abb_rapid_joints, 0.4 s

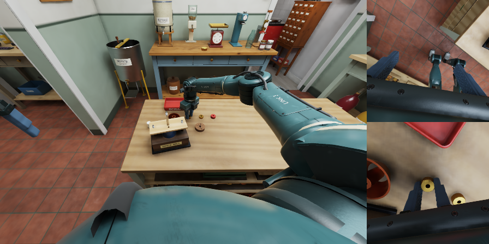R joints 83 29 -109 51 -81 69 0, 598 -277 17, 1 0 -100, 37 -93 0, 24. L joints 121 60 -104 106 -72 98 -135, 421 292 300, 0 0 -100, 0 -100 0, 110. Torso joints 398. Base. Head -23 46. Camera 104 -31 527, 64 -27 -72, -39 -92 0
T_ROB_R: MoveAbsJ [82.6,28.7,-108.5,50.9,-80.9,68.5,-0.2], vmax, fine, tool0;
T_ROB_R: g_MoveTo 24.3;
T_ROB_L: MoveAbsJ [121.4,60.2,-104.4,105.9,-71.7,98.4,-134.8], vmax, fine, tool0;
T_ROB_L: g_MoveTo 110.0;
Set_torso [398.1];
Set_base [0.0,0.0,0.0];
Set_head [-22.8,45.8];

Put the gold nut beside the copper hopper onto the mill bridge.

T_ROB_R: MoveAbsJ [87.7,30.9,-109.3,55.7,-79.8,71.7,-16.4], vmax, fine, tool0;
T_ROB_R: g_MoveTo 14.8;
T_ROB_L: MoveAbsJ [121.2,60.3,-104.5,106.1,-71.8,98.2,-134.8], vmax, fine, tool0;
Set_torso [399.7];
Set_head [-22.7,45.7];
